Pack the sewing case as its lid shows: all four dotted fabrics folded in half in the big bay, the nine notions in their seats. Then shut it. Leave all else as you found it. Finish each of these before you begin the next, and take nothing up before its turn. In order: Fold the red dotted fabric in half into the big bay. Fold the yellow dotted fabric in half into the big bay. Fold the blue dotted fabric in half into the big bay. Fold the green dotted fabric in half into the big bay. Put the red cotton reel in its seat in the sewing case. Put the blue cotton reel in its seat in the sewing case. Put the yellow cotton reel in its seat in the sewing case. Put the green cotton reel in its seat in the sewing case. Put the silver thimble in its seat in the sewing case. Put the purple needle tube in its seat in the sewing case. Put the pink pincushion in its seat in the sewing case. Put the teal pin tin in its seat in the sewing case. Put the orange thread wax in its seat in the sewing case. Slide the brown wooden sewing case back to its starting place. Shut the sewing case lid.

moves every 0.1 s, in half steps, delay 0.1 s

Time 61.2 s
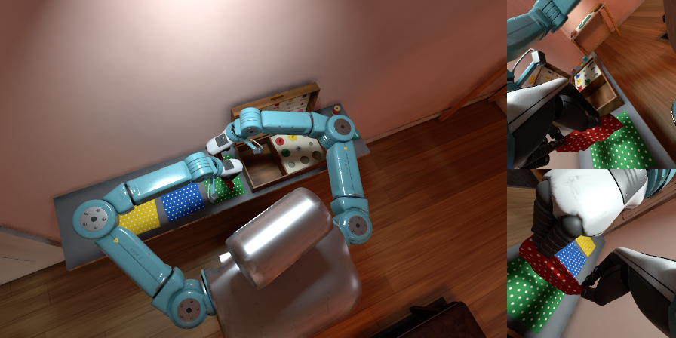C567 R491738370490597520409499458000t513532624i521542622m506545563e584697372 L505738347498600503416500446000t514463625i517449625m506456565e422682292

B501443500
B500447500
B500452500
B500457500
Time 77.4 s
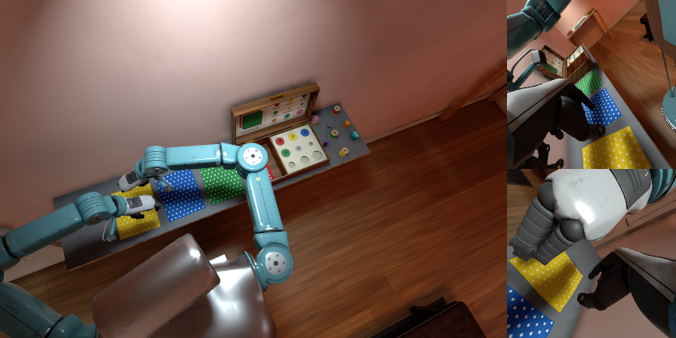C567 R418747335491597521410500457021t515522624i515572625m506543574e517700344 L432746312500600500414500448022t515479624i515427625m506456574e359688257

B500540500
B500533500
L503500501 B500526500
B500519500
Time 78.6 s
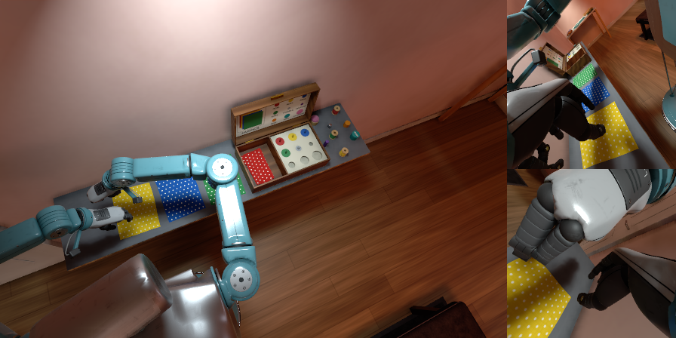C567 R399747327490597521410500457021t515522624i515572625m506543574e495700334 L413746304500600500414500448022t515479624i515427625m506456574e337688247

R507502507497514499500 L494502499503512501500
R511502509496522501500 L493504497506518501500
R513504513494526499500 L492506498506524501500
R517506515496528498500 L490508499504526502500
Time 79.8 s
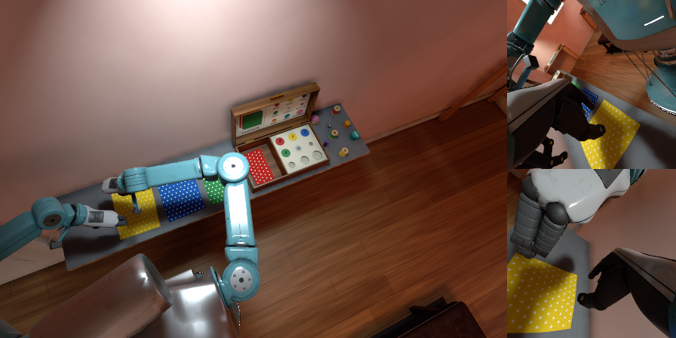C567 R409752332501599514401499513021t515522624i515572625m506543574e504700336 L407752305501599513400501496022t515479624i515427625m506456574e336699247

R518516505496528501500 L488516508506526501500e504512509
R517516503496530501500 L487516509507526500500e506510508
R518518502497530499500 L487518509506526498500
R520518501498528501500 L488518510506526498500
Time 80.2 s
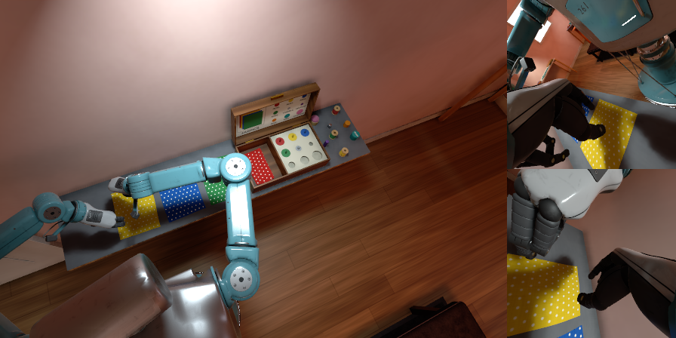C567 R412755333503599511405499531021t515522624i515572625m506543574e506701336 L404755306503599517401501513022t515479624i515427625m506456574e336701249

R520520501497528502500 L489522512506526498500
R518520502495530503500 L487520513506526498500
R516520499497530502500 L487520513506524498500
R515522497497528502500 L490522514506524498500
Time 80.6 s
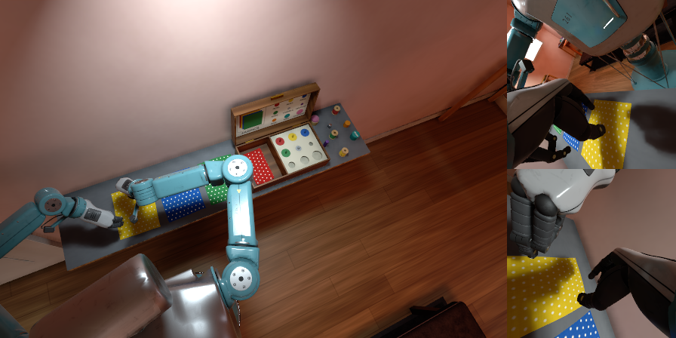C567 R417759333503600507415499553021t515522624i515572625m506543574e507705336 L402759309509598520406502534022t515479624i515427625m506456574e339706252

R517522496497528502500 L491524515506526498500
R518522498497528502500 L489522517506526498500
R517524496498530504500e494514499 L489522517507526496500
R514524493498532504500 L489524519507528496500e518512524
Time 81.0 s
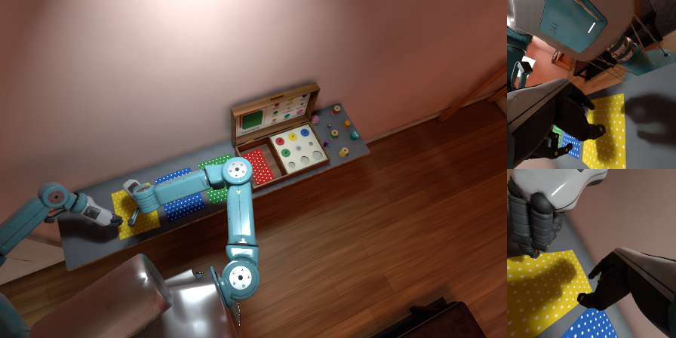C567 R420764332502600504428498569021t515522624i515572625m506543574e507709335 L400764313515596522414502551022t515479624i515427625m506456574e342710255

R514524493498534504500 L490526521507530496500
R516526492498534504500 L492526524507532496500
R514526493498532504500 L494526523504530495500
R512526492498526501500 L493526519503524498500
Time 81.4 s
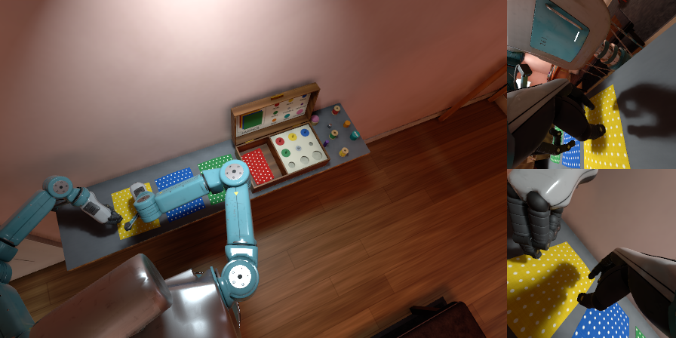C567 R423770331499600502447498585021t515522624i515572625m506543574e505714335 L398770317524595522428503569022t515479624i515427625m506456574e348714262

R507526496498518501500 L494528513503516498500
R503528498 L497530507
R502530499500504500500 L499530503
R500526500 L500526500501500502500
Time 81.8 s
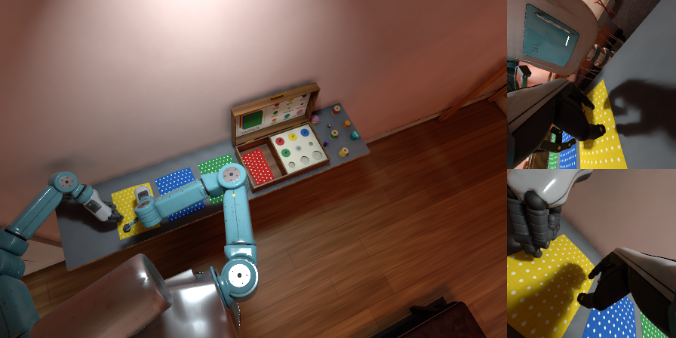C567 R424775330499600502454498589021t515522624i515572625m506543574e504718334 L398776319527594521433503574022t515479624i515427625m506456574e351717264

R500522500 L500522500
R500518500e499502498 L500518500
R500512500 L500512500
R500506500 L500506500
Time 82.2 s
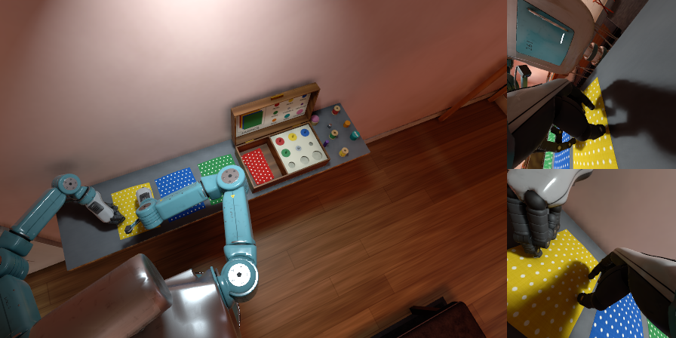C567 R424779330499600502455498589021t515522624i515572625m506543574e504720333 L398779319527594521433502574022t515479624i515427625m506456574e352719264

L500506500
hold
Rt500499501
hold
L500504500t501500501
R500506500
Rt500505500i500496500 Lt501495500i500505500
Lt501494500
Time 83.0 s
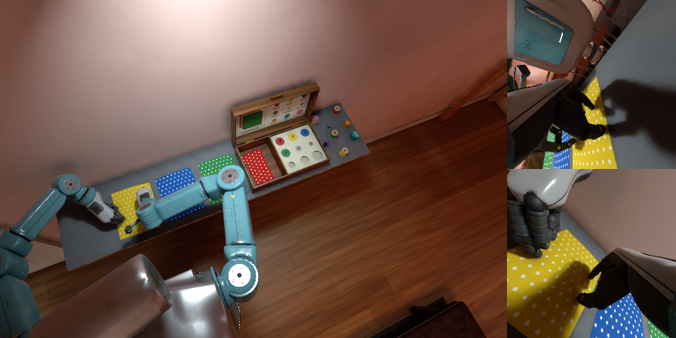C567 R424779330499600502455498589021t514522624i515572625m506543574e504719333 L398779319526594522433501574022t514479625i515427625m506456574e352719264

Rt501505500i500496500 Li500505500
Rt501506500i500496500 Lt501494500i500506500
Rt501501500i500496500 Lt501494500
Ri500496500 Lt501493500i500506500
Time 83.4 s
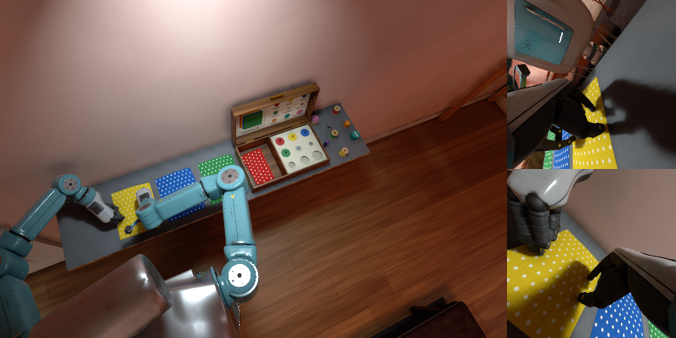C567 R424779329499600501455498589017t514523625i515567625m506543574e504719333 L398779319526594522433501574015t514475625i515434626m506456574e352719264

Ri500495500 Lt501493500i500506500
Ri500495500 Lt502492499i501506500
Ri500495500 Lt502492499i501507499
Ri501495500 Lt501493499i501507499
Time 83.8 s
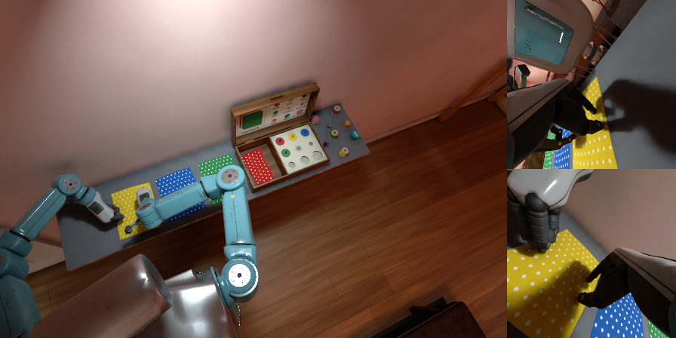C567 R424779330499600501455498589015t514523625i515561625m506543574e504719333 L398779319527594522433502574005t514468625i516440626m506456574e352719264

Ri501495500 Li501507500
Ri501495500 Lt501496500i501505500
Ri500495500 Lt500496500i501507499
Ri500495500 Lt500496500i501508498
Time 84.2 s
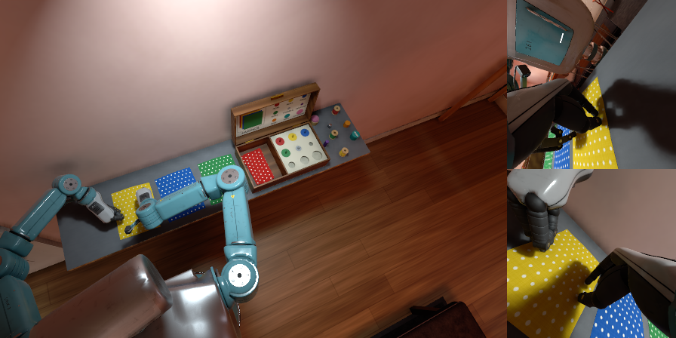C567 R424779330499600502455498589012t514523625i516556626m506543574e504719333 L398779319527594522433502574000t515462624i516445626m506456574e352719264

Ri501495499 Lt500496500
Ri501494499 Lt500496500
Rt501507499 Lt501495500
Rt502515497i502490496m500500498 Lt501494500
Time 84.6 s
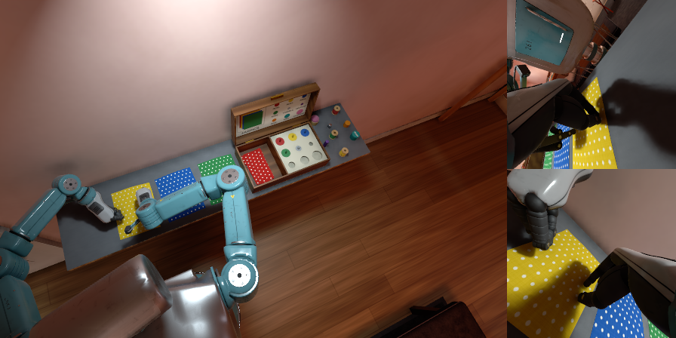C567 R424779330499600502455498589009t514523625i517549625m506543574e504719333 L398779319527594522433502574000t514459625i517449626m506456574e352719264

Rt501505500i500499500m500500501 Lt501494499
Rt501507499i500499500m500501500 Lt501495498
Rt501512497i501493497m500500498 Lt502481493i503519492m500500497
Rt500505500i499501500m500500501 Lt503475490i505525488
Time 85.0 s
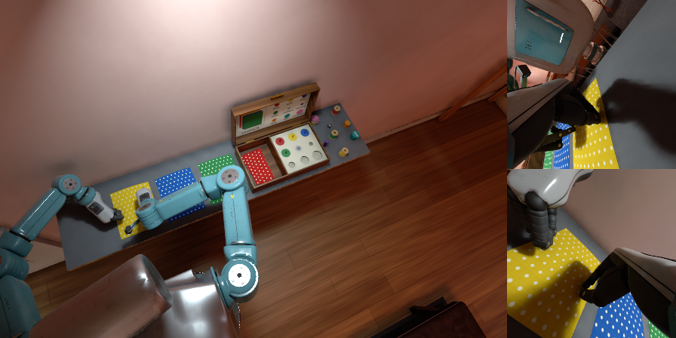C567 R424779330499600502455498589000t515530624i518546624m506544574e504720333 L398779319526594522433502574000t514458625i517448626m506456574e352719264

Rt500503501i499503501m500500501 Lm500500497
Rt500504501 Lm500500497
Rt500505500 Li504523489m500500497
Rt500507500 Lm500500497
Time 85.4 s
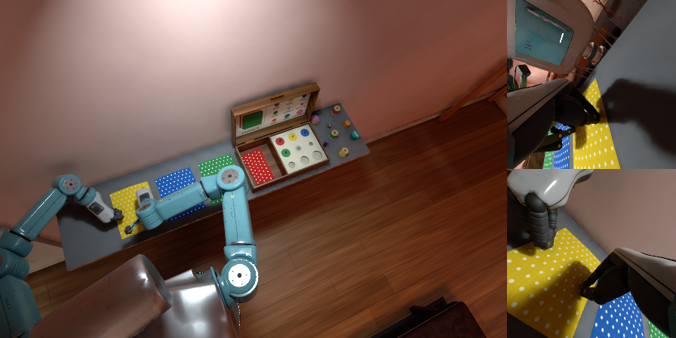C567 R424779329499600502455498589000t515534625i517547624m506544574e504719333 L398779319527594522433502574000t512457625i517450625m506456569e352719264

Rt501505499i500501500 Lm500500497
Rt501513496i501493497m500500498 Lm500500497
Rt502521492i503485493m500500497 Lm500500497
Rt503523491i504481491m500500497 Lm500500497
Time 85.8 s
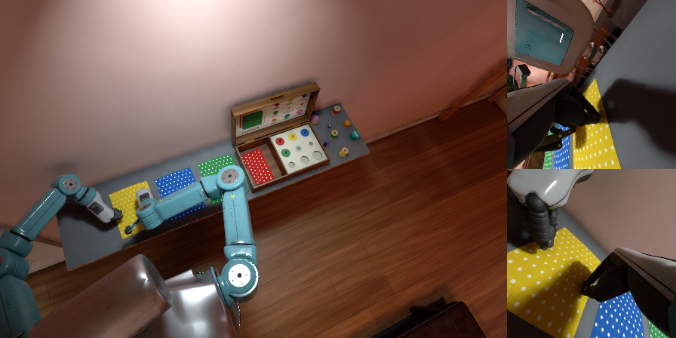C567 R424779329499600502455498589000t515538624i517547624m506544572e504720333 L398779319527594522433502574000t512457625i517449625m506456565e352719264

Rt503521492m500500497 Lm500499498
Rm500500497
Rt503522492m500500497 Lm500499499
Rm500500497
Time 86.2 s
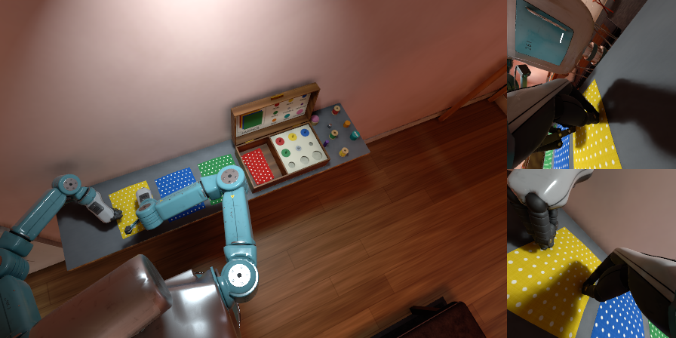C567 R424779330499600502455498589000t514538624i517546624m506544569e504720333 L398779319527594522433502574000t512456625i517449625m506455563e352719264

Ri503482491m500500497
Ri504481490m500500497
Rt504523491m500500497
Rt503523491
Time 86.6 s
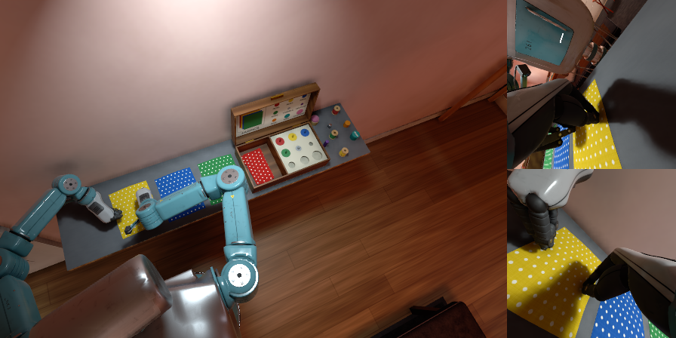C567 R424779329499600502455498589000t514538624i518546624m506544565e504720333 L398779319527594522433502574000t512456625i517449625m506455563e352719264

Rm500501498
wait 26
R502500503t503521492i503483492 L500500500t505479492i504521490
R502494503t503519493i503485493 L500494500t505481493i504520491
R501486502t504517494i503485493 L498484501t505482493i503519492
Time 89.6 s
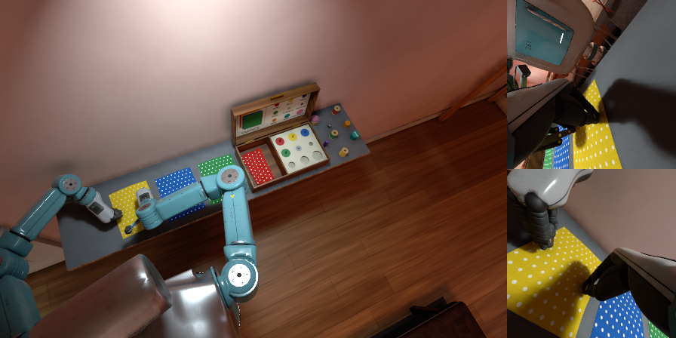C567 R424779330499600502455498589000t513539624i518547624m506545563e504719333 L398779319526594521433502574000t512457625i517449625m506455563e352719264

R500478500t504517494 L500476500i504518492
R500476500i503486494 L500476500t504483494i503518493e496482501
R500476500t503516495 L500478500i503517493e496482501
R500476500t502507498i500498499 L500478500t503497498i501502499m500501502
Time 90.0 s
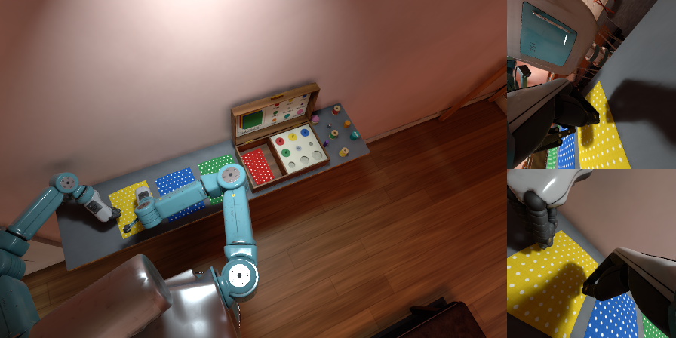C567 R424775330499600502455498589000t513538624i517547624m506545563e504718334 L398775319526594522433502574000t512458625i517450625m506455563e351717264

R500476500t502503499i500503501m500499503 L500476500t503500499i500498501m500501506
R500476500t502503499i500503501m500499506 L500476500t502499499i501500500m500501508
R500478500t502505498i501499499 L500478500t502495498i501504498m500501505
R500482500 L500482500i501505498m500500501
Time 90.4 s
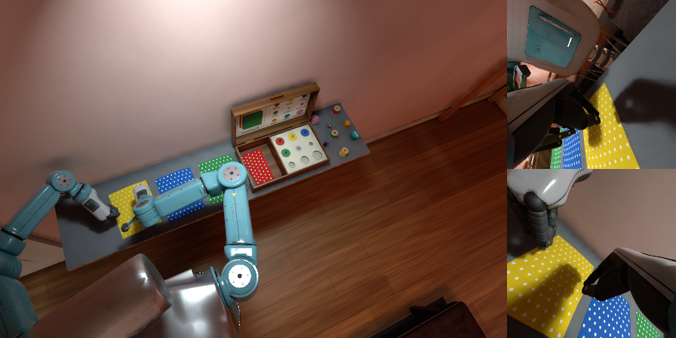C567 R424769330499600502455498589000t514539624i517550625m506544568e504715334 L398769319526594522433502574000t514459624i518448626m506456570e350714264

R500488500t501504499 L500486500
R500494500 Li500504499m500500499
Rm500500499 Lt501496499m500500499
hold
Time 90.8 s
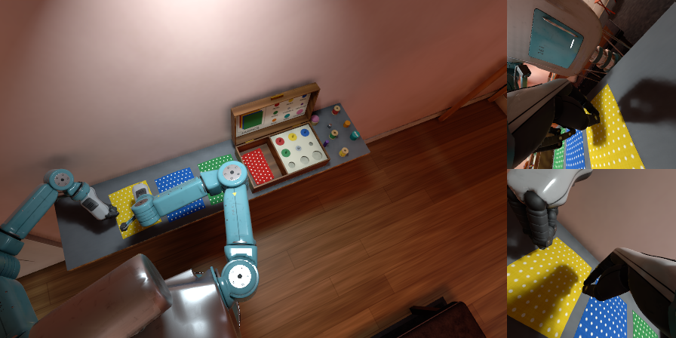C567 R424767330499600502455498589000t514540624i518551625m506544568e504714335 L398767319526594522433502574000t513458624i517448626m506456569e350713264

L500500500
hold
Rt501500499i500501500m500500501 Lt501500499i501500500
R499502503t500487501i498514503m500500503 L500502500t501513501i499486502m500500502
R498504504500498500500t500474501i498527502m500500505 L500504500t501528501i499476502m500500505
R496506505t500472500i498530500m500500505 L500508500t501531500i498470500m500500505
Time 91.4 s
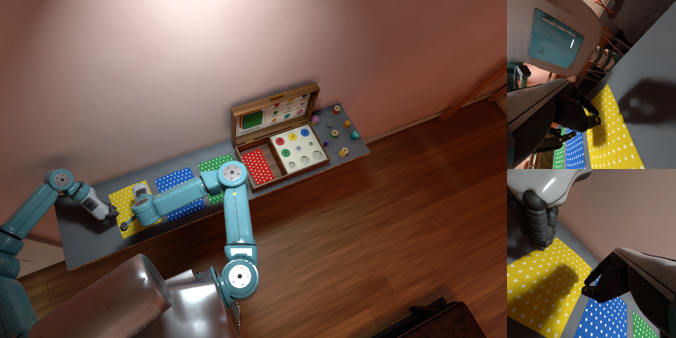C567 R424767330499600502454498589004t514533625i517559627m506544570e504714335 L398768319526594522433502574002t514465625i517440627m506456570e350713264

R496508505500498500500i499521498m500500502 L501508502i499479498
R496508505m500500502 L499508503t500509499
R496508505498498501500i500503499 L498506501i499497499
R496506505t501499500 L500508500
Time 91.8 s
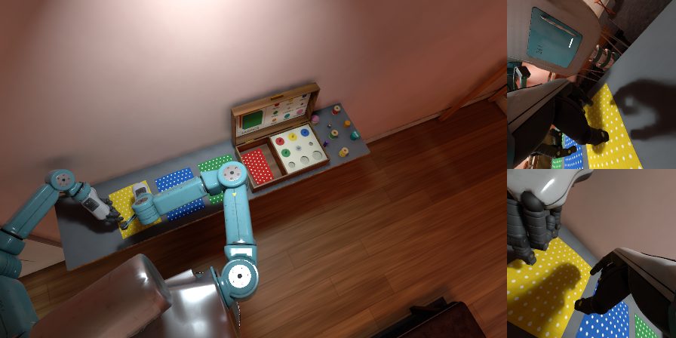C567 R423769331499600501453498588040t514509624i515585625m506544574e504715334 L398769319527594522433502574041t515491624i516415626m506456574e350714264

R498506504500498500500 L500508500
R498508504t501501500i500499500 L500508500t501499500i500501500
R498510504499498498500 L500508500
R498510504 L500510500t500499500
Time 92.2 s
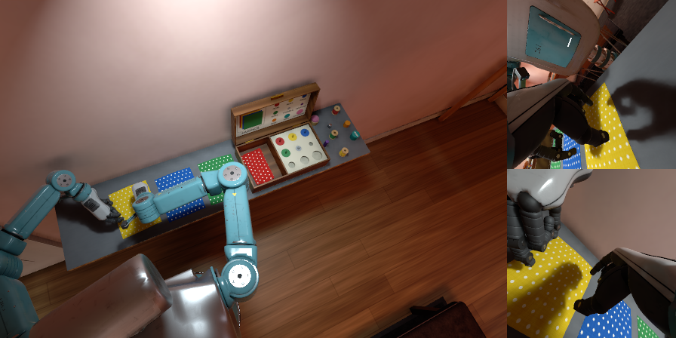C567 R423771332499600501452499588040t515509624i515584625m506544574e504715334 L398771319527594522433502574040t515491624i515416626m506456574e350715264

R499508503 L500510500
R498508501e498498501 L500510500
R498510501 L500510500
R498510501 L500510500
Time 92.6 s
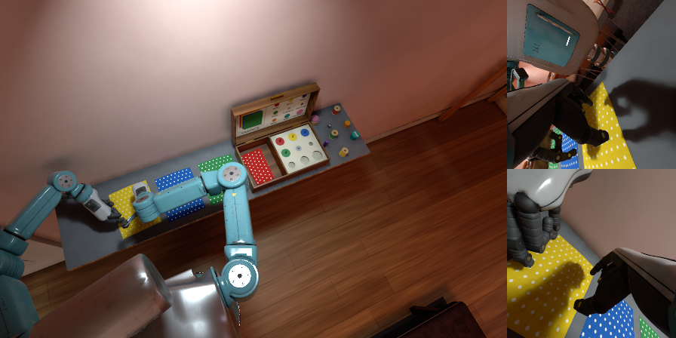C567 R422773333500600501452499588039t515510624i515584625m506544574e504716334 L398773319527594521433502574039t515490624i515416626m506456574e351716264

R500510500 L500508500
R500510500 L500510500
R500512500 L500512500
R500512500 L500512500
